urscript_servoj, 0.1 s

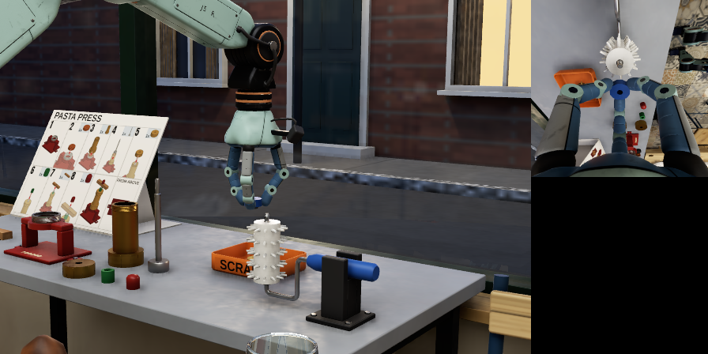R joints 19 35 69 4 66 -157, 558 -192 172, 1 1 -100, -73 69 0, 23, tips 0 -19 146, 17 10 146, -17 10 146. Torso joints 223. Base. Camera -563 -803 403, 88 46 -15, 46 -89 0
servoj([0.3351, 0.6130, 1.2046, 0.0765, 1.1513, -2.7452])
rq_move(213)
set_thumb([0.000, -0.019, 0.146])
set_index([0.017, 0.010, 0.146])
set_middle([-0.017, 0.010, 0.146])
set_torso([0.223])
set_base([0.000, 0.000, 0.0000])

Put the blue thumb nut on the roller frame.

servoj([0.3766, 0.6195, 1.1822, 0.0741, 1.1674, -2.9023])
rq_move(240)
set_thumb([0.000, -0.007, 0.140])
set_index([0.002, 0.001, 0.138])
set_middle([-0.001, 0.001, 0.137])
set_base([0.000, 0.000, 0.0001])
